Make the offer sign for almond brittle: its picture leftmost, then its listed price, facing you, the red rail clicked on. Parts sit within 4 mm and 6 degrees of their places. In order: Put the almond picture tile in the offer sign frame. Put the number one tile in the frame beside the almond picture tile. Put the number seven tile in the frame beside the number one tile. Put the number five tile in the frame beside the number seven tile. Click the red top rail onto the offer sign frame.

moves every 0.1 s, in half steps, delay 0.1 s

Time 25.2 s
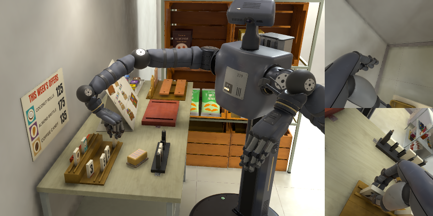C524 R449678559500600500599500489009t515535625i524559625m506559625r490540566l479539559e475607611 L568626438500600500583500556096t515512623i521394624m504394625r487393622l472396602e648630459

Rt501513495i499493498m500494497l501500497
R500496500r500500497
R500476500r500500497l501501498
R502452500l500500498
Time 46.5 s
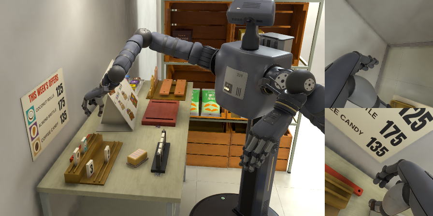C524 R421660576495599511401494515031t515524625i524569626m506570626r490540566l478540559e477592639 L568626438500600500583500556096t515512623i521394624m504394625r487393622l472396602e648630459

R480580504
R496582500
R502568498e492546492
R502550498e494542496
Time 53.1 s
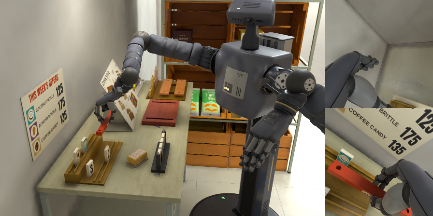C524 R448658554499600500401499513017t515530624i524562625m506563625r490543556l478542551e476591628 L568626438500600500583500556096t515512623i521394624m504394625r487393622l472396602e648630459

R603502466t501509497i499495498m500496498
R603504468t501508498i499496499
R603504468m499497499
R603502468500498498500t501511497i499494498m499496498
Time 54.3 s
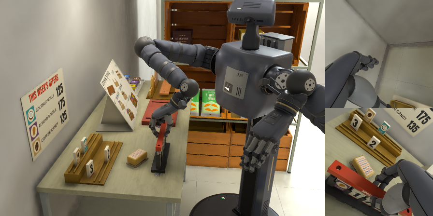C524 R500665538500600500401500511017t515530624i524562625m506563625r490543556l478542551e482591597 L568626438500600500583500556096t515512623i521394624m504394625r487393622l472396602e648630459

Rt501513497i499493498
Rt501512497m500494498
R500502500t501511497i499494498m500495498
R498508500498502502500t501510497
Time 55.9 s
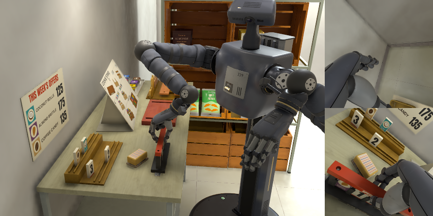C524 R500670537498600498401498512016t515531624i524562625m506562624r489543556l478542551e481595595 L569626439500600500583500556096t515512623i521394624m504394625r487393622l472396602e648630459

Rt504532487i497483494m499485494
Rt504532486i497482493
Rt504533485m499484493
R500532502
R500538502t505534485i497481493e504512488
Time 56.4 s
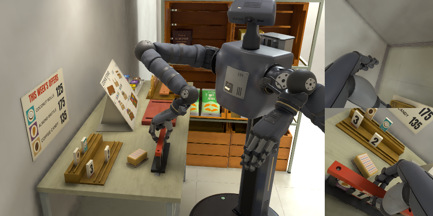C524 R500670537498600498401498512015t514531623i524561625m505562624r489543556l478542551e481595595 L568626439500600500583500556096t515512623i521394624m504394625r487393622l472396602e648630459

R500540502t505536484m500483493e502514490
R500540502t506537483i497480492
hold
hold
R500516500
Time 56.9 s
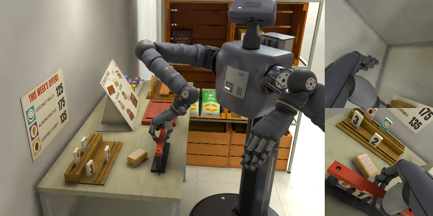C524 R500670537498600497401498512015t515531623i524561625m506562624r489543556l478542551e481594595 L569626439500600500583500556096t515512623i521394624m504394625r487393622l472396602e648630459

R500496500
R500494500t505536483i496481492
Rt504535485i496482493m499484493
R502496500t504533486i496483493m499485493
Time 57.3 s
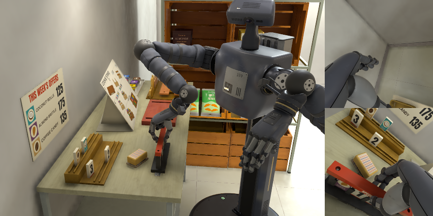C524 R500670537499600499401499512016t515530624i524561625m506562625r489543556l478542551e482593595 L568627438500600500583500556096t515512623i521394624m504394625r487393622l472396602e648630459

Rt504531487i497484494m499486493
Rt502523492i498488496m500489495
Rt501508498i500496499m500496499
R500500500t500499500i500501500m500501500
R502498500t500498500i500502500m500502500
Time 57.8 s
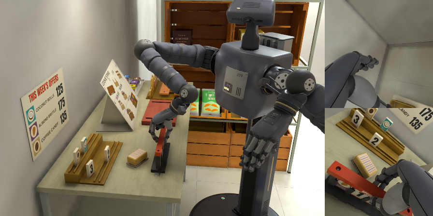C524 R500670537499600499401499512019t515529624i524563626m506563625r489543556l478542551e482593595 L568626438500600500583500556096t515512623i521394624m504394625r487393622l472396602e648630459

R502492500t500498500i500503500m500503500
R500478500t500497500i500504500m500504500
R500460502t500490500i500511500m500511500r500498503l501498502
R506438502t501487500i500514500m500513500r500499503l500499503
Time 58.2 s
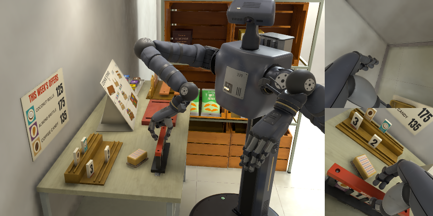C524 R500665537499600499401499512030t514524624i524569626m506569625r490542557l478541551e482590597 L568626438500600500583500556096t515512623i521394624m504394625r487393622l472396602e648630459

R510422500r500498506l501498506e520430510
R518418498l500499504e528422506
R528422498t500498500m501501500r500500502e530430504
R526440498r500500502l500500502e530440502
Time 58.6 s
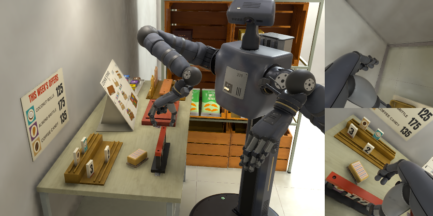C524 R504648537499600498401499512050t515514624i524580626m506579625r490541562l478540557e487576598 L568626438500600500583500556096t515512623i521394624m504394625r487393622l472396602e648630459

R516458498e524458500
R508478500r500500502
R502494500r500500502l501500501
Rl501500501
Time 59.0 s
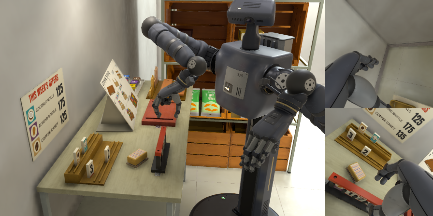C524 R506642537499600499401499512050t515514624i524580626m507579625r490541564l478539558e490570598 L568626438500600500583500556096t515512623i521394624m504394625r487393622l472396602e648630459

hold
Rr500499501
hold
hold
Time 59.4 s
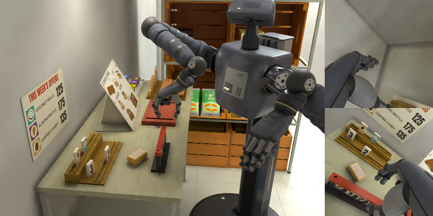C524 R506642537499600499401499512050t515514624i524580626m507579625r490540566l479539559e490570598 L568626438500600500583500556096t515512623i521394624m504394625r487393622l472396602e648630459

hold
hold
hold
hold
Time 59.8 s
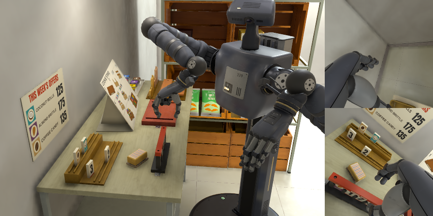C524 R506642537499600499401499512050t515514624i524580626m507579625r490540566l479539559e490570598 L568626438500600500583500556096t515512623i521394624m504394625r487393622l472396602e648630459

done
